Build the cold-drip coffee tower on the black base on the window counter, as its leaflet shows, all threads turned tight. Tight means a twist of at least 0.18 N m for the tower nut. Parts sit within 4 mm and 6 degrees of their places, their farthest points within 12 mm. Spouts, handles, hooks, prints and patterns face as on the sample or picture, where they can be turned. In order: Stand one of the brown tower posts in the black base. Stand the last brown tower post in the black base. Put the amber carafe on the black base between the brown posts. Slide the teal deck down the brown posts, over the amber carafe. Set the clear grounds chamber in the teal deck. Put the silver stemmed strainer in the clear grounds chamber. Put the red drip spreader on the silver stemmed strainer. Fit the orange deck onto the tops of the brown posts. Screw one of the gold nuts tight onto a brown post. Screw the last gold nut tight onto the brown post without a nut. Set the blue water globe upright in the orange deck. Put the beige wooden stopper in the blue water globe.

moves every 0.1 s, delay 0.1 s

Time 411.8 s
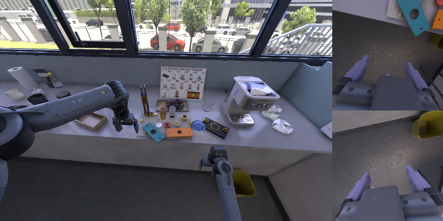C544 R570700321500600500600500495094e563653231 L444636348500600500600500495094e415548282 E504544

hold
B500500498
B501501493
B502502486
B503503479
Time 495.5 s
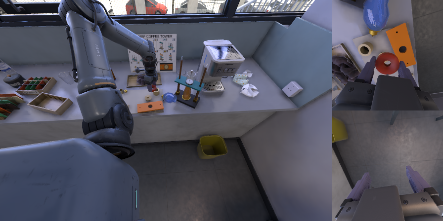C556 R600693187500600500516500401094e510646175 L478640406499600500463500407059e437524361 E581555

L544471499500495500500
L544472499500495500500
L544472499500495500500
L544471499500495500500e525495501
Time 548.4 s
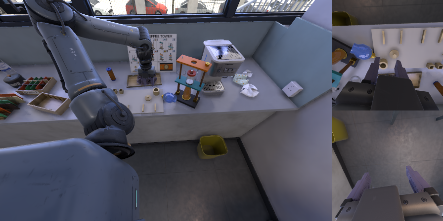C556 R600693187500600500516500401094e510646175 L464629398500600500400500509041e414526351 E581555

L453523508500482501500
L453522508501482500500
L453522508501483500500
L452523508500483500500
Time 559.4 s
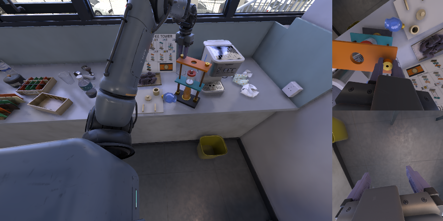C556 R600693187500600500516500401094e510646175 L524594427500600500433500574025e489513349 E581555

L499502500500555500500e498499500
L499501500500555500500
L499501500500554500500e500500500
L499501500500555500500
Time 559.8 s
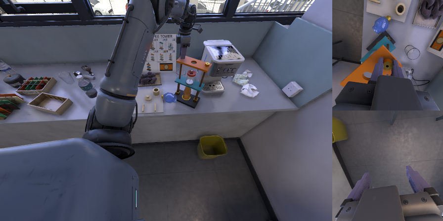C556 R600693187500600500516500401094e510646175 L524594427500600500510500600025e489513349 E581555

L500501500500555500500e500500500
L500501500500551500510
L500501500500538500500e500500499
L499501500500522500500
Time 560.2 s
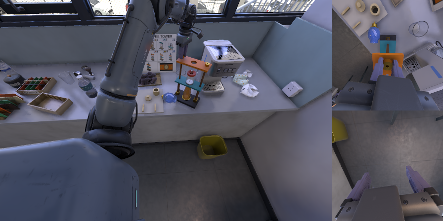C556 R600693187500600500516500401094e510646175 L524595427500600500574500567025e489513349 E581555

L499501500500510500500
hold
hold
L500500500
hold
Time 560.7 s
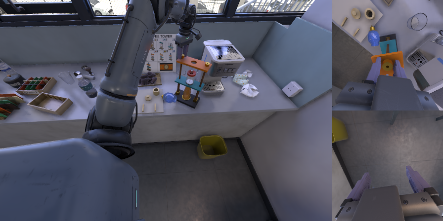C556 R600693187500600500516500401094e510646175 L524595427500600500579500561035e489513349 E581555

hold
L500500500500479500500
L500500500500457500500
L500499500500449500500
L500499500500448500500
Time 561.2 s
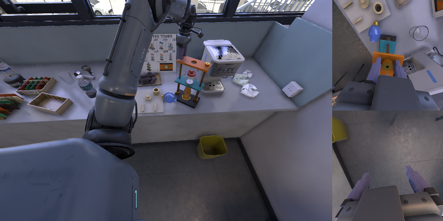C556 R600693187500600500516500401094e510646175 L524595427500600500538500592035e487512349 E581555

L500500500500449500500
L500500500500449500500
L500500500500449500500
L501500500500449500500
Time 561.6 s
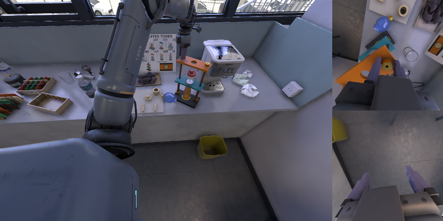C556 R600693187500600500516500401094e510646175 L524594427501600500461500592035e484512350 E581555

L501500500500449501500
L500500500500449501500
L500500500500449500500
L500500500500449500500
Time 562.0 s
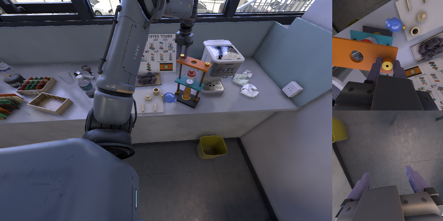C556 R600693187500600500516500401094e510646175 L524595427500600500407500536035e483514353 E581555

L500499500500449500500
L500500500500449500500
L500500500499449500500
L500500500499450500500
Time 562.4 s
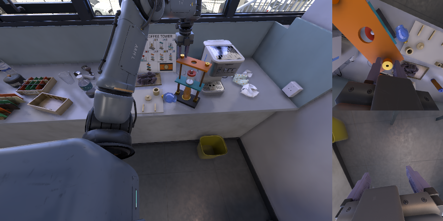C556 R600693187500600500516500401094e510646175 L524594427501600500409501459035e482518356 E581555

L500500500500450500500
L500500500500449501500
L500500500499449501500
L500500500499449500500
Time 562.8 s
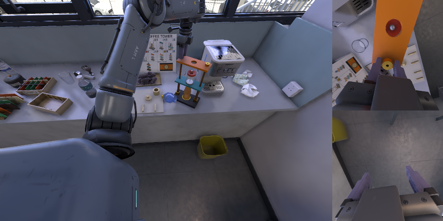C556 R600693187500600500516500401094e510646175 L524594427500600500465500406035e484522359 E581555

L500500500500449500500e501506504
L500500500500449500500e500502501
L500500499500449500500e500500500
L500500500500451500479e500500500
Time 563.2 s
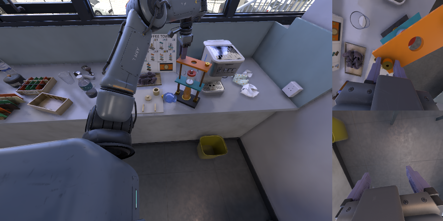C556 R600693187500600500516500401094e510647175 L524594427500600500542500409035e483524360 E581555

L500499500500464500500
L500500500500479500500
L500500500500490500500e501499500
hold
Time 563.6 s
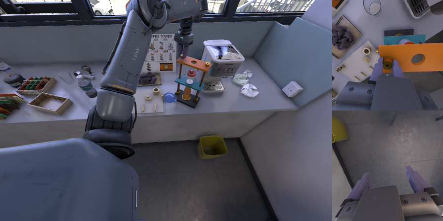C556 R600693187500600500516500401094e510646175 L524594427500600500573500431025e484524360 E581555

hold
hold
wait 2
L500500500500523500500
L500500500500545500500
